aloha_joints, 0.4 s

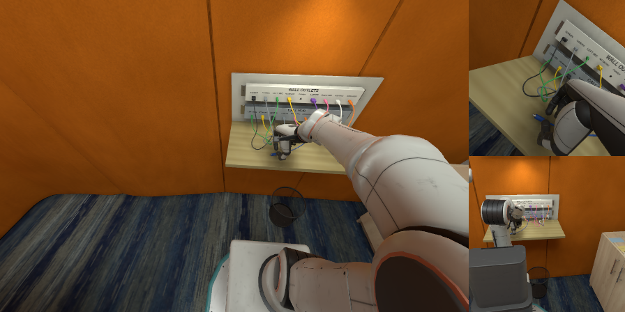R joints 10 -15 131 19 35 -48, 524 -4 894, 3 4 -100, 99 17 3, 3, tips 25 49 155, 26 85 157, 9 62 105, -14 57 94, -30 55 84. Torso joints 353. Base. Camera 19 162 1418, 67 4 -74, 7 -100 0
[0.173, -0.254, 2.282, 0.333, 0.607, -0.839, 0.03, 0.025, 0.049, 0.155, 0.026, 0.085, 0.157, 0.009, 0.062, 0.105, -0.014, 0.057, 0.094, -0.030, 0.055, 0.084, 0.353, 0.000, 0.000, 0.000]

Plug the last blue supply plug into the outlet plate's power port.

[0.207, -0.207, 2.288, 0.454, 0.601, -1.019, 0.03, 0.025, 0.049, 0.155, 0.026, 0.084, 0.157, 0.009, 0.062, 0.106, -0.014, 0.057, 0.094, -0.030, 0.056, 0.084, 0.353, 0.000, 0.000, 0.000]
